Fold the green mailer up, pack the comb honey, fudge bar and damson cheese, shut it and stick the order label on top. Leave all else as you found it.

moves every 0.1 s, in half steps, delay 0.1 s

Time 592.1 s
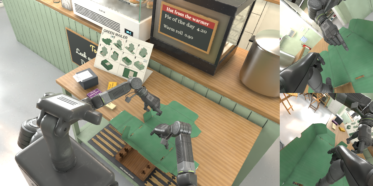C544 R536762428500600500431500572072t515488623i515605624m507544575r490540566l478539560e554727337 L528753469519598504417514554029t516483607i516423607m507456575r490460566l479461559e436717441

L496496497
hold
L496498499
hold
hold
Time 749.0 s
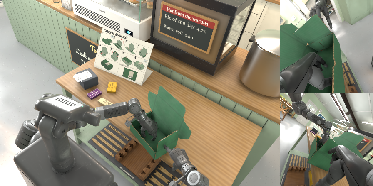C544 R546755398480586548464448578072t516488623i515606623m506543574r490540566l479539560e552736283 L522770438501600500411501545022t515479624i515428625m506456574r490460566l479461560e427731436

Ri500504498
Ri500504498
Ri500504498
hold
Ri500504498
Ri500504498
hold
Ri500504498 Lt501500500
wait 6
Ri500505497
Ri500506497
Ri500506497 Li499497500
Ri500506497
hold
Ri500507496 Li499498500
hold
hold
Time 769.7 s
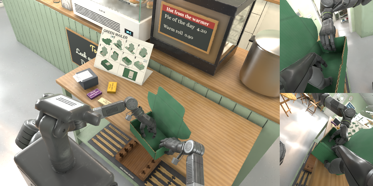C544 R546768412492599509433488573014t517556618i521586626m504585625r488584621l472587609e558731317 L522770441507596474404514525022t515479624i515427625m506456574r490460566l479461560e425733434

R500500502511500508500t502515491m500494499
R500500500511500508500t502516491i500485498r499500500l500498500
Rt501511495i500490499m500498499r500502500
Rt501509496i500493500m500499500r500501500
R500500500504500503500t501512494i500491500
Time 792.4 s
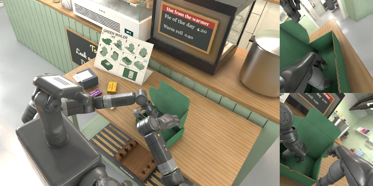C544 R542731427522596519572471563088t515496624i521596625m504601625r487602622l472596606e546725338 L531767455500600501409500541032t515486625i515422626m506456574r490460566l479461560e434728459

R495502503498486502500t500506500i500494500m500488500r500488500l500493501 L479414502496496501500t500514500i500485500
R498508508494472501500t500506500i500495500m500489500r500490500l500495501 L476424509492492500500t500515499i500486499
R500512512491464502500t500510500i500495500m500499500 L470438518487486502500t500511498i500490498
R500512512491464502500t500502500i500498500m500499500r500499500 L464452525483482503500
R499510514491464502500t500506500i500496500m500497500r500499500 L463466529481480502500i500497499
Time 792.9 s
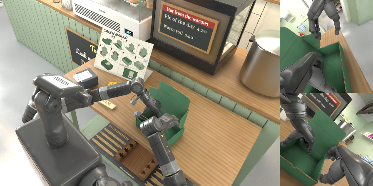C544 R541732428518597518561474575058t515511624i521583625m504585625r487584622l473586609e548724335 L525747457500600496406502535067t515509624i515397625m506456574r490460566l479461560e430722465

R499510514491464502500t500498500i500501500m500497500 L463478533481478502500
R500512512491464502500m500498500 L463486533479478504500
R498512512491464502500 L463488533479478504500
R500512512491462502500 L463486533479476504500
R499512514493462503500t500499500 L463488533481476502500
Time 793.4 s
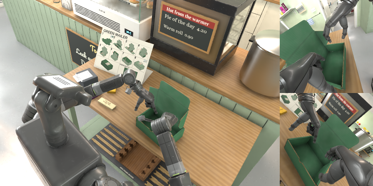C544 R541736432511598515535482592056t515512624i521582625m504583625r487584622l473586609e550721332 L516741464500598478401504516071t515512623i515395624m506456574r490460566l479461560e421722468

R499512514493464503500 L463488533481478502500
R498512512491464502500e509480508 L463488533479478502500
R498512512491464502500 L463488533479478504500
R499510514491464502500 L463486533479476504500
R499510514491464502500 L463486533481476502500
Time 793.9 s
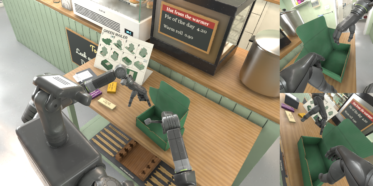C544 R541739436505599510503490599057t515511624i521582625m504583625r487584622l473586609e552716333 L507738472505592462400503495071t515512623i515395624m506456574r490460566l479461560e412723469

R499510514491464502500 L461488531481478502500
R498514512493462503500 L461488531481478502500
R498518512493464503500 L463488533479478504500
R500538510494468501500 L467488534479478504500
R500558510494474501500 L474490538481478502500
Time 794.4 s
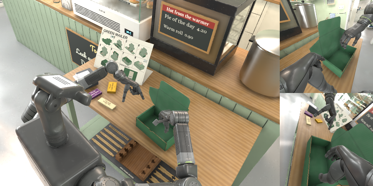C544 R540743439501600503471497596057t515511624i521582625m504583625r487584622l473586609e552714340 L498735481512584447403498474071t515512623i515395624m506456574r490460566l479461560e403723470

R499578504496484501500 L493492545483480503500
R500586500 L516496552487486502500
R501590496 L540498553492490500500
R501584496 L555502550496494501500
R501562496 L566502538
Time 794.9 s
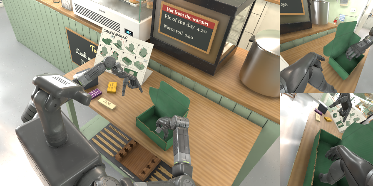C544 R540763441499600500459500591057t515511624i521582625m504583625r487584622l473586609e547720343 L498734493519576439408492461071t515512623i515395624m506456574r490460566l479461560e406720471

R498534498 L571502523
R498518498 L575502493
R499522496 L568502469
R499524496 L520500461e495514495
L470498465505498497500e444528503
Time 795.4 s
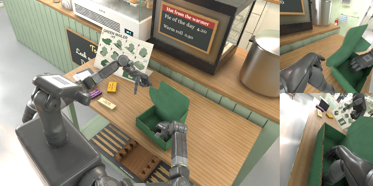C544 R540771441500600500459500591058t515509624i521582625m504582625r487584622l473586609e545724343 L516735496519576438409491460071t515512623i515395624m506456574r490460566l479461560e424715471

Rt500503501i500501501m499502501 L446500464513498495500
Rm499503501 L452502454522500494500
Ri500502501 L470502449527502495500
Rt499505500i500503500 L484502448533502499500
Ri500504500m500503501 L497502446536500501500i501501501
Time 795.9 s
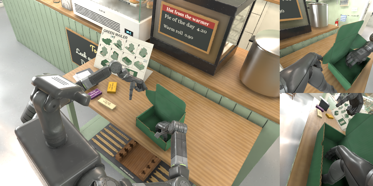C544 R540771441500600501459499591058t515508625i521581626m504582625r487584622l473586609e545724344 L507736486523583450409500459072t515512623i514393623m506456574r490460566l479461560e408722470

Rt500504500i500501500m501500500 L503504444536500503500i502502501
Rt500508500i500498500m500498500 L514506444536500503500
Rt500510500i500496500m500497500 L523506448536498503500i503500500
Rt500509500i500497500m500498500 L530506451534492503500
L535508456532486504500i503498500
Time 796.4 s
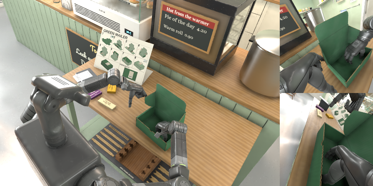C544 R540771441500600501459500591058t515508625i521581625m504582625r487584622l473586609e545724344 L508737474521595479409511459070t515512623i514396624m506456574r490460566l479461560e403724469

Rt500508500i500498500 L539508459530480504500
Rt500507500 L540506463526476503500i503495499
Rt500506500i500499500m500499500 L545506468522472502500i503496499
L552506474520468500500i503496499
L559506479517466497500i502497499
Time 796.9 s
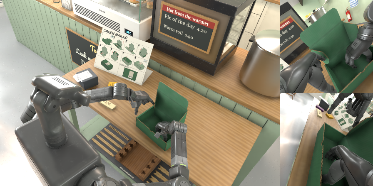C544 R540771441500600501459500591058t515508625i521581625m504582625r487584622l473586609e545724344 L516739466520598506418520447071t515512623i516395624m506456574r490460566l479461560e416729465

Rt500505500 L562506488511468494500
L555508499507476495500
Ri500499500 L545506507505484497500
Rt500504500 L529502510504492499500i500497499
Ri500499500m501500500 L508498502
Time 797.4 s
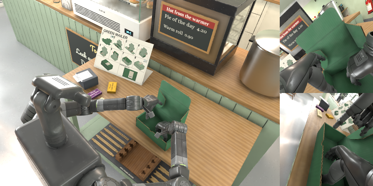C544 R540771441500600501459499591058t515508624i521581625m504582625r487584622l473586609e545724344 L530741464520596520433529431071t515512623i517395624m506456574r490460566l479461560e432731457

Ri500501500 L470484478e486500507
Rt500503500 L435466456i499497499e473504511
R500524492 L410452459e460502516
Rt500502500 L409452477e457498520
L438468493i499500500
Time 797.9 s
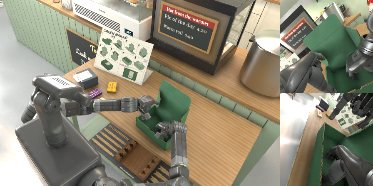C544 R540771441500600501459499591058t515509624i521581625m504582625r487584622l473586609e545724344 L520735458521595522434530431072t515512623i516393623m506456574r490460566l479461560e429731458

Rt500501500 L474488499i499501500
hold
Li500501500
Rm500501500
hold
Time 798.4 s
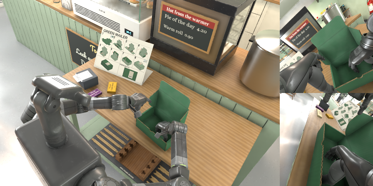C544 R540771441500600501459499591059t515508624i521581625m504582625r487584622l473586609e545724344 L512731457520595522434530431072t515512623i515394623m506456574r490460566l479461560e425731460

L502500502
hold
Ri500501500 L504500503
hold
hold
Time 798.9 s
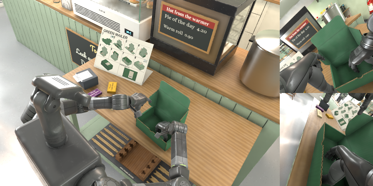C544 R540771441500600501459499591059t515508624i521581625m504582625r487584622l473586609e545724344 L512731457520596522434529431071t515512623i515394623m506456574r490460566l479461560e425731460

L500500500
hold
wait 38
L515472505503500496500t500493501i500510502
L531442510506502493500t500490501i500512502
L540424514508502491500
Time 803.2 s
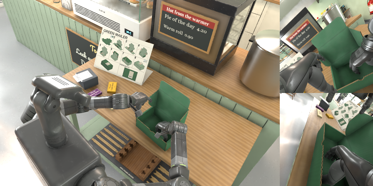C544 R540771441500600501459499591059t515508624i521582625m504583625r487584622l473586609e545724344 L514727458522595523435531431064t515508624i515400625m506456574r490460566l479461560e426730461

L538426514507502493500t500494500i500506500
L538428514507502493500t500494500i500505500
L538428514508504491500t500493500i500506500e537458510
L538428516508504491500t500493500i500506500e533456511
L538430516506502493500t500494500i500506500e533456507
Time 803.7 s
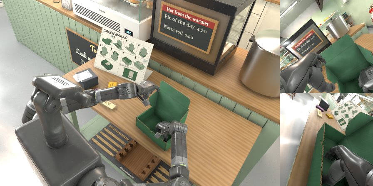C544 R540771441500600501459499591059t515508624i521582625m504583625r487584622l473586609e545724344 L524709462528592528435540435047t515496624i515412625m506456574r490460566l479461560e437721462

L543436521503502496500t500494500i500506500
L549444530500502502500t500494500i500506500
L553462539492502509500t500495500i500505500
L554478544487502512500t500496500i500505500e535444501
L548498543485500513500t500496500i500505500e522446504
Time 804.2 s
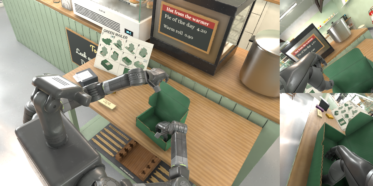C544 R540771441500600501459499591059t515508624i521582625m504583625r487584622l473586609e545724344 L536695469527593526433537436034t515488624i515421625m506456574r490460566l479461560e447709463

L539512539487500512500i500505500e516460501
L527524528492500509500t500496500i500505500
L515534517495500505500t500496500i500505500
L507534507t500496500i500504500
L502530502t500496500i500505500
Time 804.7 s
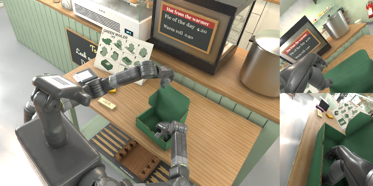C544 R540771441500600501459499591059t515508624i521582625m504583625r487584622l473586609e545724344 L543700476519597518431526433024t515482624i515429625m506456574r490460566l479461560e451701463

L500520500500500500500t500496500i500505500
L500512500t500496500i500505500
L500506500t500496500i500505500
L500504500t500496500i500505500
L500502500t500496500i500505500
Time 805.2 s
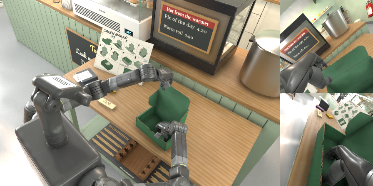C544 R540771441500600501459499591059t515508624i521582625m504583625r487584622l473586609e545724344 L544704476519597518430526433015t515476624i515436625m506456574r490460566l479461560e450704462

L500504500t500496500i500505500
L500504500t500496500i501505500
L500504502t500496500i501505500
Lt500496500i501505500
Lt499496500i500505500
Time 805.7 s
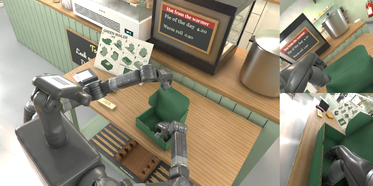C544 R540771441500600501459499591059t515508624i521582625m504583625r487584622l473586609e545724344 L544705476519597518430526433005t515470624i516443626m506456574r490460566l479461560e450704462

Lt499496500i500505500
Lt500496500
Lt500495500
Lt500495500
Lt501495499i501507498
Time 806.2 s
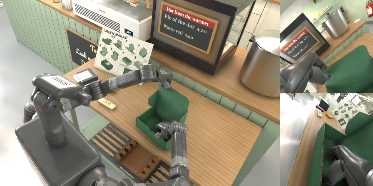C544 R540771441500600501459499591059t515508624i521582625m504583625r487584622l473586609e545724344 L543705476519597518431526433000t515465625i516448626m506456574r490460566l479461560e450705462

Lt502483493i504520491m500500497r500500498l500500498
Lt504471486i507531483r500500497l501500497
Lt504467483i507532481m500500497r500500497
Lm500500497r500500497l501499497
Lm500500497r500500497
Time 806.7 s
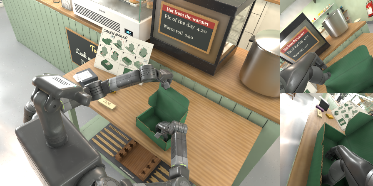C544 R540771441500600501459499591059t515508624i521582625m504583625r487584622l473586609e545724344 L543706476519597518431526433000t515463624i517451625m506456571r490460563l479461557e450705462

Li507532481m500500497r500500497l500500498
Lm500500497r500500497l500500498
hold
L500498498m500500497r500499497l500499498
L500496498
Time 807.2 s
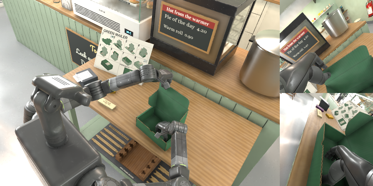C544 R540771441500600501459499591059t515508624i521582625m504583625r487584622l473586609e545724344 L543706476519597518431526433000t515463624i517451625m506456567r491460559l479460553e450705462

Lm500500497l500499498
Lm500499498r499499499
hold
hold
L495498495510500490500r500498499l500499500
L490500490521500478500
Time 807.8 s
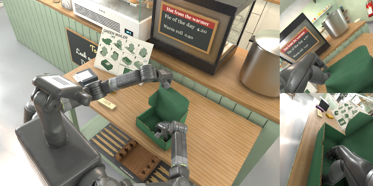C544 R540771441500600501459499591059t516508624i521581625m504582625r487584622l473586609e545724344 L543706476519596518431526433000t515463624i517451625m506455563r490459557l478459551e450705462

L484502487526500473500
L484504487526500473500
L486504487526500473500
L486506487526500473500e460536506
L486506487526500473500
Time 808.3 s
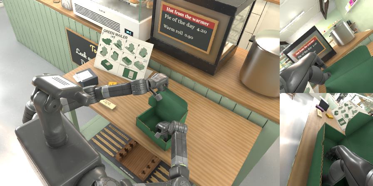C544 R540771441500600501459499591059t516508624i521582625m504583625r487584622l473586609e545724344 L541706473540584538440555442000t515464624i517452625m506455563r490457556l478458551e441714463

L486508489528500473500
L486512487528500471500
L484516487528500471500
L485520485528500471500
L484524487528500473500
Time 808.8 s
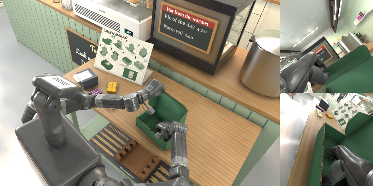C544 R540771441500600501459499591059t515508624i521582625m504583625r487584622l473586609e545724344 L537708470557561555456579457000t515464624i517452625m506455563r490457556l478458551e431724463

L484526487526500473500
L486528487526500473500e466534485
L491532492526500473500e472528486
L498540500528500473500
L504552503523500478500
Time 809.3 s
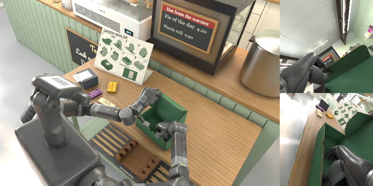C544 R540771441500600501460499591059t515509624i521582625m504583625r487584622l473586609e545724344 L534711467568532566478595477000t515463623i517451625m506455563r490457556l478458551e423733459

L505558505518500483500
L505544505510500492500
L505526505
hold
hold
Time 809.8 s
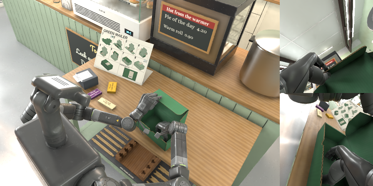C544 R540771441500600501460499591059t515509624i520582625m504583625r487584622l473586609e545724344 L534718467571516568489599489000t515462623i517451625m506455563r490457556l478458551e421738455

hold
L504516503t502483494i503517493
L502520502t500499500i500501500
L502522502497498504500t500501500i500499500
L502520502497498505500t500501499i500498500
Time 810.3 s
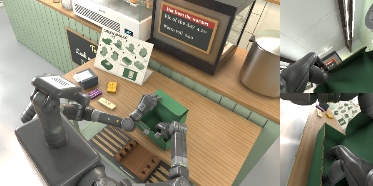C544 R540771441500600501460499591059t515509624i520582625m504583625r487584622l473586609e545724344 L534719467571516568488599489000t515464624i517450625m506455563r490457556l478458551e421738455

L502518502t500501499i500499500
L502518502497500504500t500502500i499498500
L502518502497500504500t500508500i498487499m500501504r500501504l501502502
L500518502t500514501i498479498m500502507l500501503
L500516502497498504500t501515501i499475495m500502505r500503504l501502505
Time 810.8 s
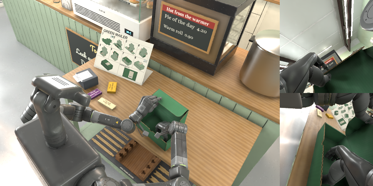C544 R540771441500600501460499591059t515509624i520582625m504583625r487584622l473586609e545724344 L534722466571518568486598487007t515470624i515439627m506456565r490458558l478459552e421739454

L499518504495498503500t501508500i500479495m500500505r500501505l500501504
L503526507493500507500t500501500i500488497m500499505r500501505
L505536507490500510500t500498500i500497500m500500503r500500504l500500502
L510540512489500512500i500504502m500500503e504500499
L515538517489498512500i500510502l500500502e508496500
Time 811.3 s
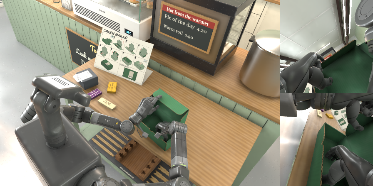C544 R540771441500600501460499591059t515509624i520582625m504583625r487584622l473586609e545724344 L534729466570526567482597482031t515479624i514410622m506457573r490460565l478460558e420740453

L522534523487498514500i501515502r500500501
L522526523487500514500i501517502
L500498502i501517501m500500499l501500501
L472470476495500505500i501516501
L452460455494500507500i501513500
